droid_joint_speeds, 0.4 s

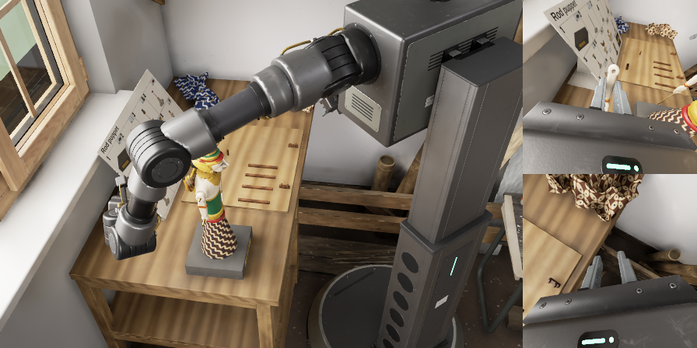R joints 28 22 -70 95 -4 -72 -105, 510 -100 821, 57 0 -82, 0 -100 0, 29. L joints 38 84 -122 69 63 34 -96, 351 633 960, 76 -48 -45, -58 -80 -12, 14. Torso joints 872. Base. Camera -650 837 1941, 63 -36 -69, -53 -85 -5

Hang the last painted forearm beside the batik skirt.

[0.00, 0.00, 0.00, 0.00, 0.00, 0.00, 0.00, 0.74, -0.53, -0.19, 0.14, -0.46, 0.69, -0.09, 0.46, 1.00, 0.000, 0.000, 0.000, 0.000]
